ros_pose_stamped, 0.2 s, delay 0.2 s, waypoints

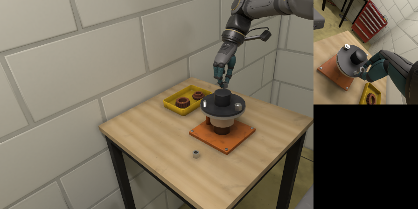R 476 -4 150, 0 1 -100, 3 100 1, 6, tips 13 26 104, 13 50 105, 6 38 53. Base. Camera 67 562 504, 69 -52 -51, -65 -75 -12
pose: {position: {x: 0.4756, y: -0.0037, z: 0.1495}, orientation: {x: -0.013, y: -1.000, z: -0.003, w: 0.002}}
gripper: {position: 0.0055}
thumb: {thumb_x: 0.0127, thumb_y: 0.0257, thumb_z: 0.1042}
index: {index_x: 0.0131, index_y: 0.0500, index_z: 0.1052}
middle: {middle_x: 0.0057, middle_y: 0.0377, middle_z: 0.0529}
base: {forward: 0.0000, left: 0.0000, turn_left: 0.000}

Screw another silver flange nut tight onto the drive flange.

pose: {position: {x: 0.4743, y: -0.0053, z: 0.1435}, orientation: {x: -0.015, y: -1.000, z: -0.001, w: 0.003}}
gripper: {position: 0.0000}
thumb: {thumb_x: 0.0139, thumb_y: 0.0387, thumb_z: 0.1001}
index: {index_x: 0.0149, index_y: 0.0377, index_z: 0.1006}
middle: {middle_x: 0.0057, middle_y: 0.0372, middle_z: 0.0535}
base: {forward: 0.0000, left: 0.0001, turn_left: 0.000}
